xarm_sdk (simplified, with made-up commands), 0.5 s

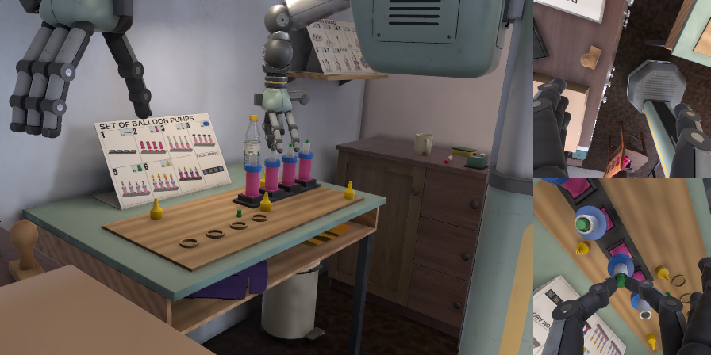R 481 -381 158, -1 1 -100, -78 62 1, 6, tips 0 -14 145, 23 91 137, 0 10 146, -23 92 138. L 333 353 323, 0 0 -100, 0 -100 0, 126, tips 0 76 145, 23 -74 147, 0 -74 147, -23 -74 147. Base. Camera -74 724 398, 44 -86 -26, -88 -47 5
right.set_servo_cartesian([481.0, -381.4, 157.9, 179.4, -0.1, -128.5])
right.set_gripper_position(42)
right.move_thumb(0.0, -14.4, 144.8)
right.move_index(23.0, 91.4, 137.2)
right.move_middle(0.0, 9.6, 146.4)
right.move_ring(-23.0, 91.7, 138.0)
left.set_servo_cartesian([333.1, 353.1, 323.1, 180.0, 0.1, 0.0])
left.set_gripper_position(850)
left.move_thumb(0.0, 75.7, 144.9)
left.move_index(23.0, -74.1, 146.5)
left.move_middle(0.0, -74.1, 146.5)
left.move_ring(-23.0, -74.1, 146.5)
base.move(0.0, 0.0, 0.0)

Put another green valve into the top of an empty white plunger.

right.set_servo_cartesian([480.8, -381.1, 153.8, 179.3, -0.1, -128.0])
right.set_gripper_position(56)
right.move_thumb(0.0, -15.4, 144.8)
right.move_index(23.0, 91.8, 137.1)
right.move_middle(0.0, 10.7, 146.4)
right.move_ring(-23.0, 91.6, 138.1)
